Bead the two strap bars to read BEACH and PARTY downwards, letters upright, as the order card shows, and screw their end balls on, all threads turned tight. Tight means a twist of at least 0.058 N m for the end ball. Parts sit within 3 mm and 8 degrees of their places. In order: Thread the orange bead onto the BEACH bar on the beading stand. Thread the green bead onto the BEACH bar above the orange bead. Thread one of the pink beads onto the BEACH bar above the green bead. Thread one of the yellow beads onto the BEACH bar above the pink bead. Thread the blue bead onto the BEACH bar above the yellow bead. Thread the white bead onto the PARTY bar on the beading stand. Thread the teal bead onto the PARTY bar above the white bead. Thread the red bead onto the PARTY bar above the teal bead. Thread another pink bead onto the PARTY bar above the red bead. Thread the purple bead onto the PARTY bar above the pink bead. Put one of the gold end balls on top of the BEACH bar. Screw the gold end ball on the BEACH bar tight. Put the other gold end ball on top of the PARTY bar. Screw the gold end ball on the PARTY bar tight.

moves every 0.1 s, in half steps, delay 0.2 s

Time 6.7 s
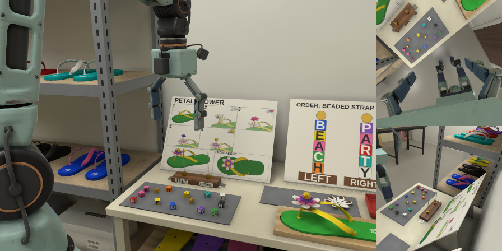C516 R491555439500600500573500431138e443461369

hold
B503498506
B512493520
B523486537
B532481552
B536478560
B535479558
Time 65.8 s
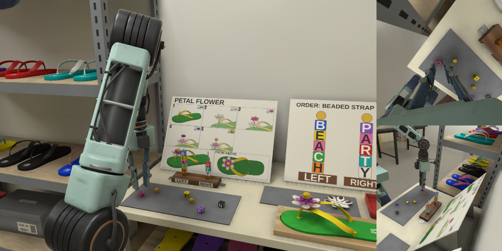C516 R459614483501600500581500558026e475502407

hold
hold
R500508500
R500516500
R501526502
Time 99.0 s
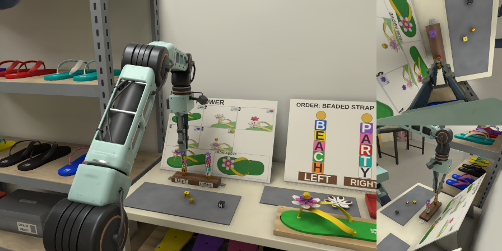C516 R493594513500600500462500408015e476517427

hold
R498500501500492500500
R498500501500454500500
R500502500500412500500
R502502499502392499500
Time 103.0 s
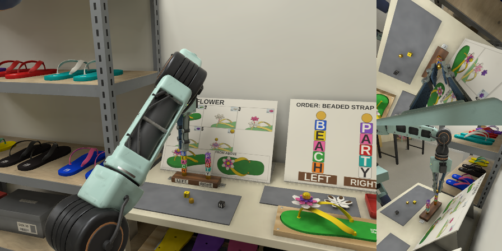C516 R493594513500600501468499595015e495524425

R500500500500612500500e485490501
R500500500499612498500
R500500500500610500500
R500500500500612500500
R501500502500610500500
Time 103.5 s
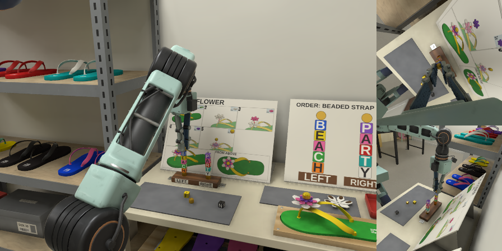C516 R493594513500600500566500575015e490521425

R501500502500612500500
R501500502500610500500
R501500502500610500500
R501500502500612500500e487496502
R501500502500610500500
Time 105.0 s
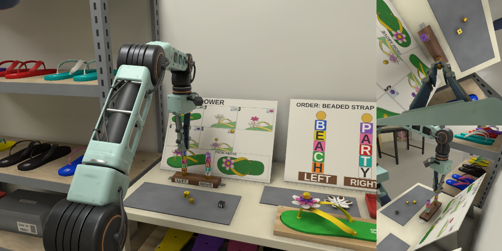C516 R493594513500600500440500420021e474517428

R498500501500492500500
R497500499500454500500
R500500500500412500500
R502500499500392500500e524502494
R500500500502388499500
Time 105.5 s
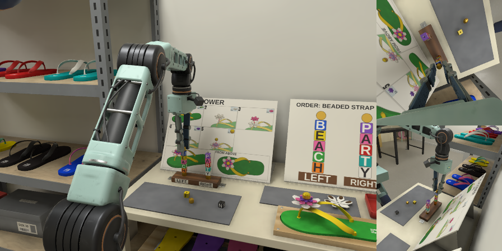C516 R493594513500600500456500410023e474517428

R500500500502388499500
R500500500500388500500
R500500500500390500500
R500500500500390500500
R500500500499390498500
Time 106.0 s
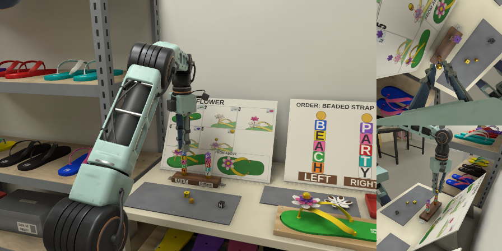C516 R493595513500600500556500417023e480517426

R500500500499388498500e525510496
R500500500500388500500
R502500499500388500500
R500500500500388500500
R500500500500388500500
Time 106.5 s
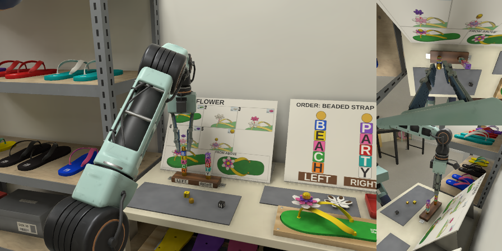C516 R493594513500600500600500506023e486519426

R502500499500390500500
R500500500500388500500
R500500500500388500500
R500500500500390500500
R500500500500388500500e524514499
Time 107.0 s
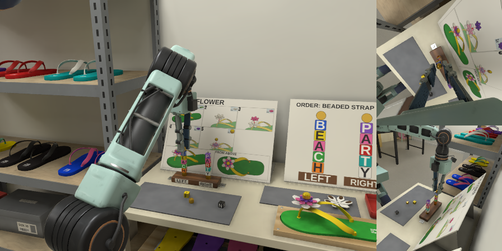C516 R493594513500600500545500589023e490521425

R500500500502390499500
R501502502502390499500
R500500500499396498500
R500500500499436498500
R500500500500476500500
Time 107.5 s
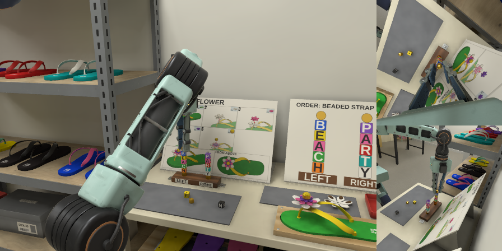C516 R493594513500600500446500584023e496524425

hold
R500500500500500500486
hold
hold
hold
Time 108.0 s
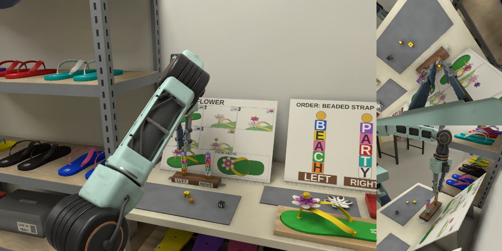C516 R493594513500600500431500572021e497525425

hold
hold
R502500499500546500494
R502500499500590500504e488492499
R500500500500606500500
R500500500500608500500
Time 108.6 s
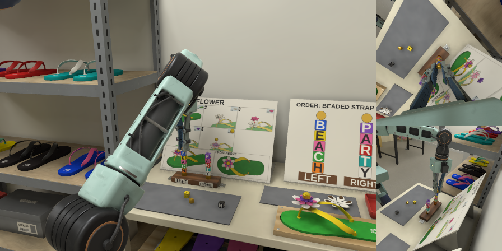C516 R493594514500600500449500586014e496525425

R500500500500608500500
R500500500500608500500
R500500500500608500500
R500500500500604500500
R501500502500584500500e492496502
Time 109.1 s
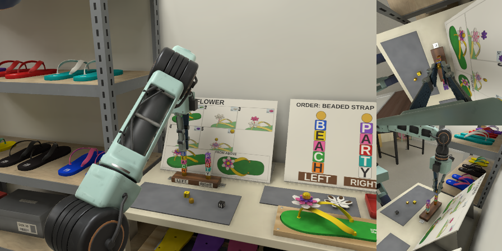C516 R493594513500600500546500589014e491522425

R501500502500566500500
R501500502500558500500
R501500502500556500500
R501500502500556500500
R501500502500554500500
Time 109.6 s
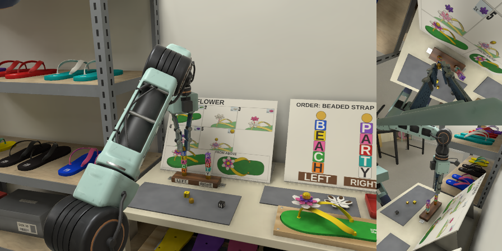C516 R493594513500600500593500538014e488520425

R501500502500540500500
R501500502502526499500
R501500502502520499500
R501500502500518500500
R501500502500518500500
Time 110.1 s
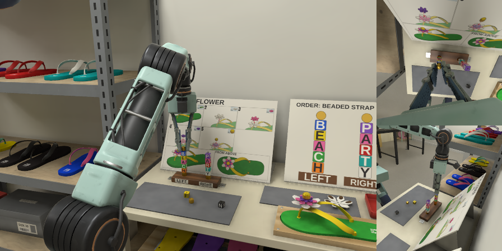C516 R493594513500600500600500501014e486519426

R501500502500518500500
R501500502502518499500
R501500502500518500500
R500500500500492500500
hold
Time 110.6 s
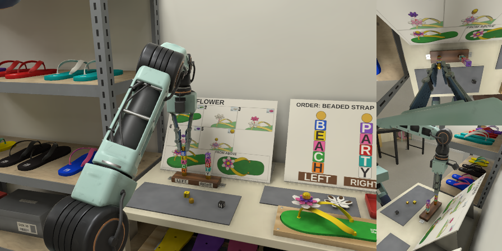C516 R493594513500600500599500484015e485518426

R500500500500494500500
hold
hold
R500500500500524500500
R500500500500546500500
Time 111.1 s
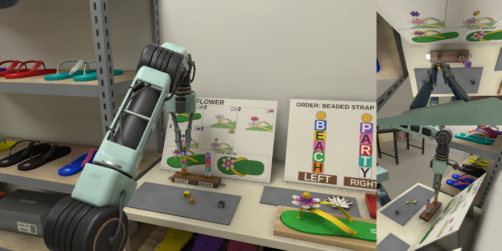C516 R493594513500600500599500489014e485519426

R500500500500550500500
R500500500500542500500
R500500500500526500500
hold
hold
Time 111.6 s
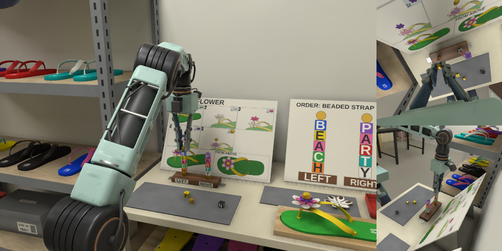C516 R493594513500600500589500455015e483518426

R500500500500500500511
hold
hold
hold
hold
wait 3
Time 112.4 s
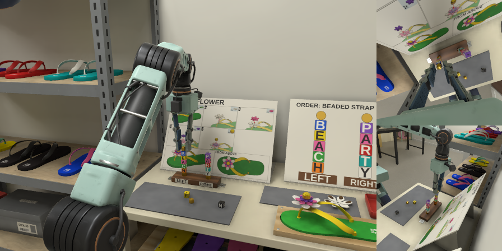C516 R493594513500600500589500454026e483518426

hold
R500490500500496500500
R498478496500490500500
R494466483500480500500
R490464467500474500500
R483478446500470500500
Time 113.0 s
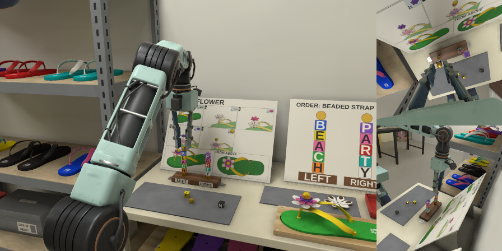C516 R493591513500600500591500458026e482517426

R480500427500466500500
R491524421500464500500
R505540426498466501500
R517552433498466501500
R523558434498466501500
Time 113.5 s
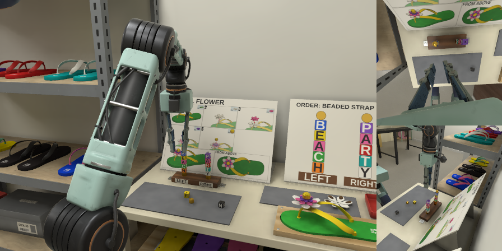C516 R490591496500600500599500488026e481506411

R525558435500466500500
R526558437500466500500
R524556438498468501500e514494470
R523550443498470501500e514496475
R516536460500478500500e509496482
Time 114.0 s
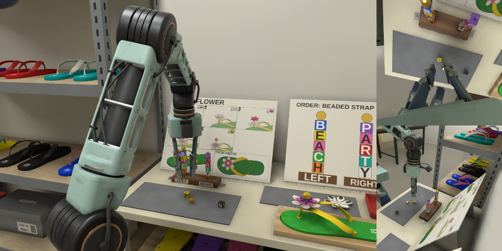C516 R496607478500600500598500520026e482501399

R510522475499488498500
R503510489499494498500
hold
hold
hold
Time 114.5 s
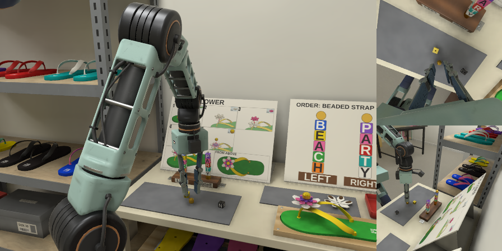C516 R499614470500600500594500534026e484500395

R501514502
R501530502
R501536502
R500530500
R500518500
hold
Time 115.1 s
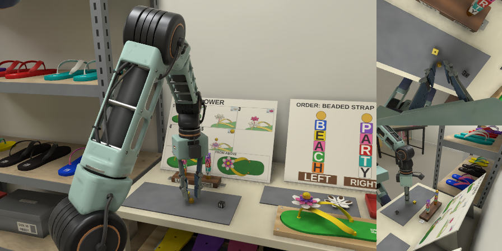C516 R499619471500600500594500534026e486501397

hold
R500500500500500500483
hold
hold
hold
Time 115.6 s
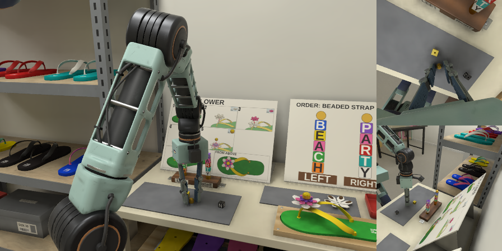C516 R499621471500600500594500534023e486502398

hold
hold
R500500500500500500494
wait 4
R500488500
R500472500
R501456502500488500500
R505446504500476500500
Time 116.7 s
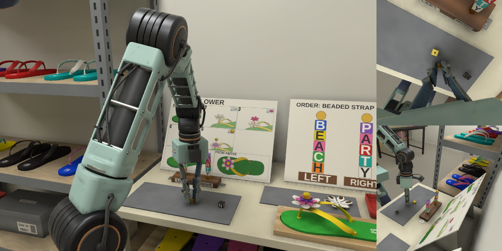C516 R499620471500600500594500534015e486502398

R509442518498468501500
R515446533498466501500
R520450544500464500500
R522454547500462500500
R523454549500462500500
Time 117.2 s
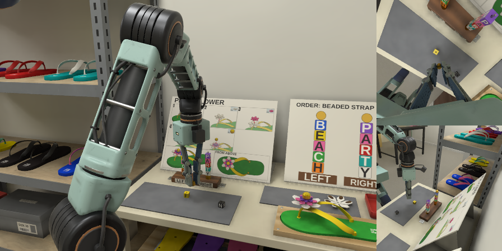C516 R501606474500600500585500553015e485501396

R524456551500464500500
R524456551502466499500
R523456553502464499500
R523462553500464500500
R524474555500464500500
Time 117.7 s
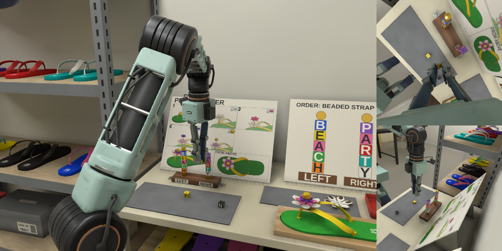C516 R507594488500600500562500579015e491506403

R522488556502464499500
R519500555502466499500
R514514540502476499500
R509520522502488499500
R505514509
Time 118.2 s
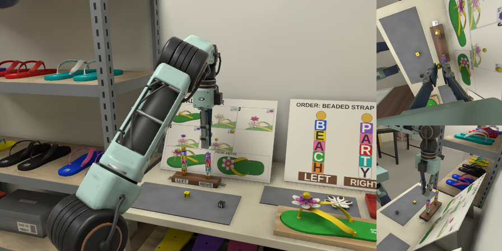C516 R513588502499600499532501595015e497517416

hold
R500500500500500500500
hold
hold
R500502500
R498506501
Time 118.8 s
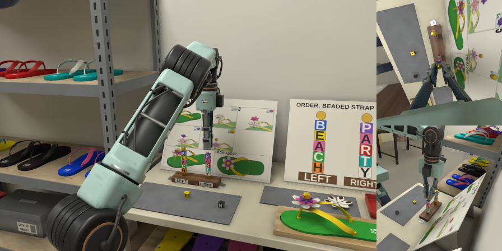C516 R514590505500600500527500596015e498520419

R500510500
R500512500
R500512500
R500512500
R500508500
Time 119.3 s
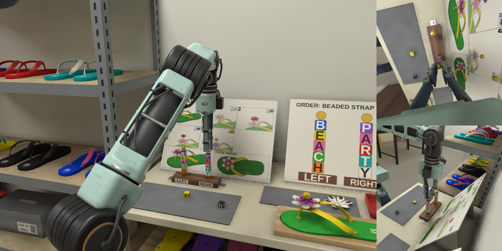C516 R514593506500600500527500596015e498520419

hold
hold
R500504500500542500500e498500501
R500506500498586501500
R500506500498604501500
R500506500498606501500
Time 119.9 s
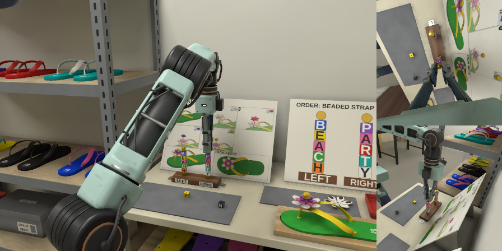C516 R514593506500600500538500592015e498520419

R500506500500606500500
R500506500500604500500
R501506502498604501500
R501506502498606501500
R501506502498608501500e488498506
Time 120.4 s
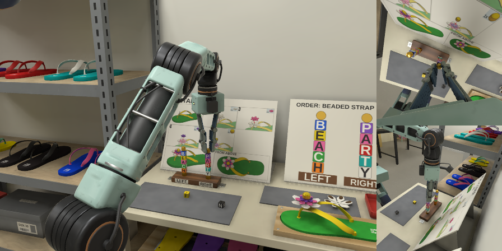C516 R514593506500600501598500521015e493518420

R501506502500606500500
R503506501500606500500
R503506501500606500500
R503506501500606500500
R503506501497606499500
